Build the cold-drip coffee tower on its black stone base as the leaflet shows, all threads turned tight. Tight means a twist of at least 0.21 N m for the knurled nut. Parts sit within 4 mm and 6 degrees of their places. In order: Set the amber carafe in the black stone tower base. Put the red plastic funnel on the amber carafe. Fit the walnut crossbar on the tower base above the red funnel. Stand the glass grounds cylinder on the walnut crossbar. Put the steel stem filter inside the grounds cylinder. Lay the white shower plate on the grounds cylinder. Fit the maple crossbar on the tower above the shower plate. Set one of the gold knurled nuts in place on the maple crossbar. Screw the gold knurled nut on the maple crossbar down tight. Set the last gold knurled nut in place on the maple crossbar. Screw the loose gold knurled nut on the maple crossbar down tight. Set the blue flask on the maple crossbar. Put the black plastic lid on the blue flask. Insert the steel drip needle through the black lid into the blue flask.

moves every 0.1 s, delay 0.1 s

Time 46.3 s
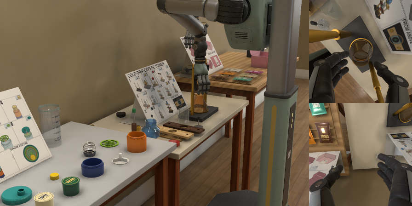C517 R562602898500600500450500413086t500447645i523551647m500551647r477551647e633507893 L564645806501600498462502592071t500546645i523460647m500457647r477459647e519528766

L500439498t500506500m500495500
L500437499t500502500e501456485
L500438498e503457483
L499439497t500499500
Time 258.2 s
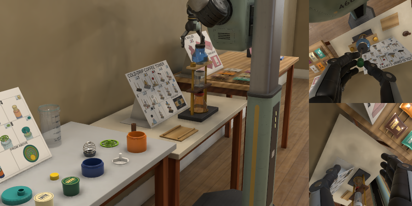C517 R561602897500600500599500515100t500441645i523558647m500558647r477557647e631514898 L565554806506600505414508450013t500516645i523490646m500485647r477489646e517471739

Lr500501500
hold
L500500498
hold
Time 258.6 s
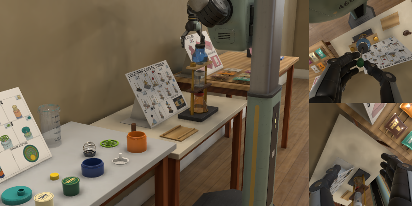C517 R560602897500600500599500515100t500441645i523558647m500558647r477557647e631514898 L565554806506600505414508450013t500516645i523490646m500485647r477490646e517471739

hold
hold
L499501499499500499500
L497502500498500499500
L497503500498500499500
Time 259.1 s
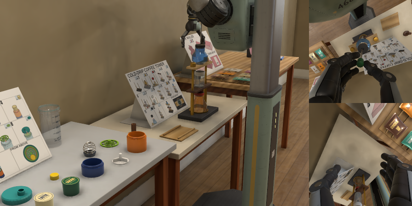C517 R561602897500600500599500515100t500441645i523558647m500558647r477557647e631514898 L564554806507600504414508450013t500516645i523490646m500485647r477490646e516471740

L499503499
L500504499
L500504498
L501504498
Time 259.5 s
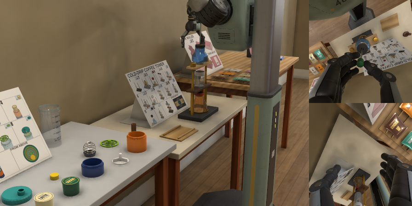C517 R561602897500600500599500515100t500441645i523558647m500558647r477557647e631514898 L563556807507600502414508450013t500516645i523490646m500485647r477490646e516472741

L501504498
L500505498
L500504499
hold
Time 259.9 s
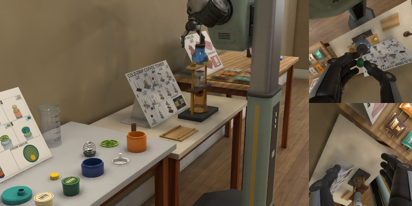C517 R561602897500600500599500515100t500441645i523558647m500558647r477557647e631514898 L563558807508600503414508450013t500516645i523490646m500485647r477490646e515473742

L501500498
hold
hold
hold
hold
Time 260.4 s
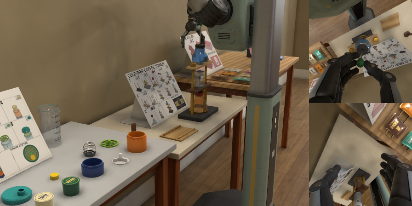C517 R561602897500600500599500515100t500441645i523558647m500558647r477557647e631514898 L564559807507600503414508450013t500516645i523490646m500485647r477490646e515473742

L500500498
L500500497
hold
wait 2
L500509498
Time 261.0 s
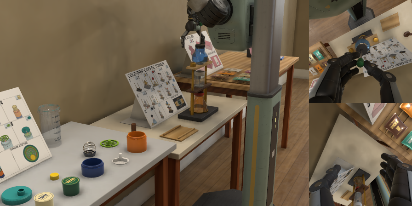C517 R561602897500600500599500515100t500441645i523558647m500558647r477557647e631514898 L563559806508600503414508450013t500516645i523490646m500485647r477490646e514473742

L500520498
L500525498499500499500
L500525498e495510511
L501526498
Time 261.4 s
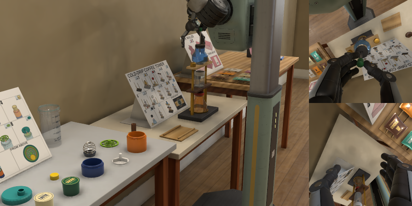C517 R560602897500600500599500515100t500441645i523558647m500558647r477557647e631514898 L563569806508600502414508450013t500516645i523490646m500485647r477490646e512478746

L501526498
L501523498
L500518498
L500510498
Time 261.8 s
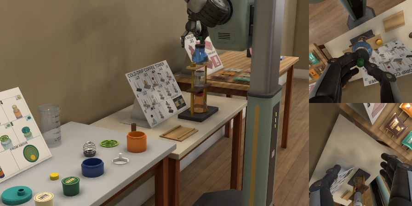C517 R561602897500600500599500515100t500441645i523558647m500558647r477557647e631514898 L563579806508600502414508450013t500516645i523490646m500485647r477490646e510483751

hold
hold
L501499498
hold
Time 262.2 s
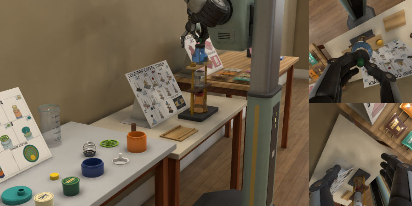C517 R561602897500600500599500515100t500441645i523558647m500558647r477557647e631514898 L563580806508600502414508449013t500516645i523490646m500485647r477490646e510483751

L501501499
L500504499
L500505499
L501504498
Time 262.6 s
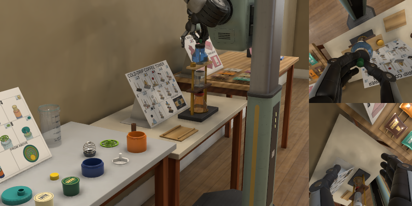C517 R561602897500600500599500515100t500441645i523558647m500558647r477557647e631514898 L563582806508600502414508449013t500516645i523490646m500485647r477490646e509484752

L501504498500500501500
L501504498
L501504499
L500504499
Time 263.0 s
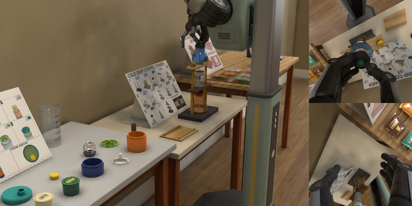C517 R561602897500600500599500515100t500441645i523558647m500558647r477557647e631513898 L564583806507600502414507449013t500516645i523490646m500485647r477490646e510484753

L500499498t500495499i500501500m500509497
hold
hold
hold
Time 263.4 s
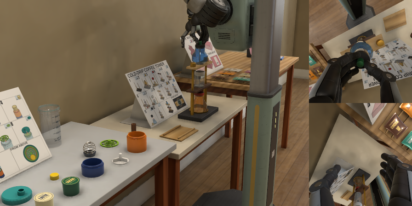C517 R561602897500600500599500515100t500441645i523558647m500558647r477557647e631514898 L563583806508600501414507449013t500516645i523491646m500485647r477490646e510484753

hold
hold
L501498499t500496499i500499500m500507497r500499500
L501496499t500497499
L501494499m500506498
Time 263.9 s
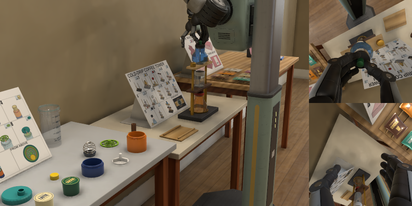C517 R561602897500600500599500515100t500441645i523558647m500558647r477557647e631514898 L563583806508600502414507449013t500516645i523491646m500485647r477490646e510484753

L500494498
L500494498
L501494498m500507498
L501493499
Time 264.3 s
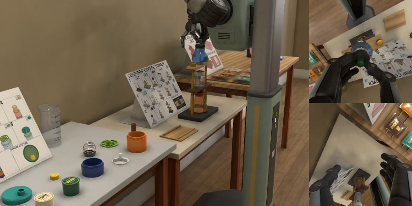C517 R561602897500600500599500515100t500441645i523558647m500558647r477557647e631514898 L564580806508600502414507450013t500516645i523490646m500485647r477489646e510483751

L500493499
L500494498
L500494498
L500494498
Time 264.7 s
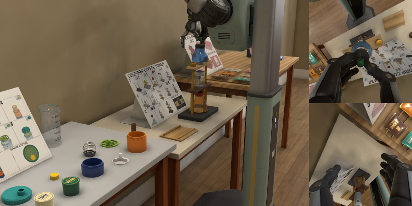C517 R561602897500600500599500515100t500441645i523558647m500558647r477557647e631514898 L563578806508600502414507449013t500516645i523490646m500485647r477489646e510482750

L501494499
L501493499
L501493498
L500494498
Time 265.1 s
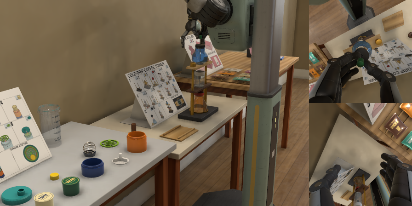C517 R561602897500600500599500515100t500441645i523558647m500558647r477557647e631514898 L564575806508600502414507449013t500516645i523490646m500485647r477489646e511481749

L500494498
L501494499
L501494499
L501494498
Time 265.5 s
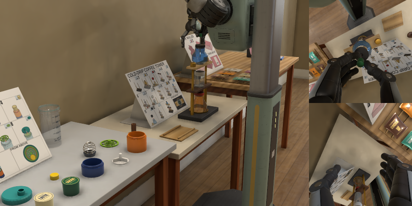C517 R561602897500600500599500515100t500441645i523558647m500558647r477557647e631514898 L563573806508600502414507449013t500516645i523490646m500485647r477489646e511480748

L501494498
L500494498
L500494498
L500493498
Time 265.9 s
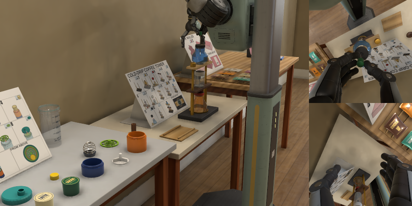C517 R561602897500600500599500515100t500441645i523558647m500558647r477557647e631514898 L563570806508600502414507450013t500516645i523490646m500485647r477489646e511479747

L500493499
L501494499
L501494498
L500494498
